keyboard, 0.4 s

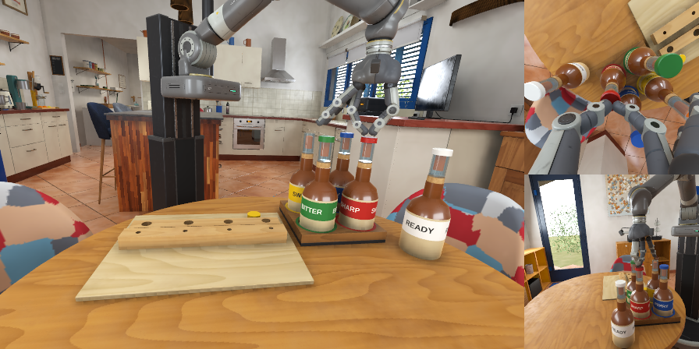R 286 39 674, 4 100 -2, -89 4 46, 0, tips 0 -11 176, 30 124 157, 0 11 178, -30 125 157. Camera 348, 1 26 97, 100 -5 0

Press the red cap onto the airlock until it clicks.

> f6 w1 thumb 0 8 -5 index 0 -7 6 middle 0 -14 -7 ring 0 -7 6
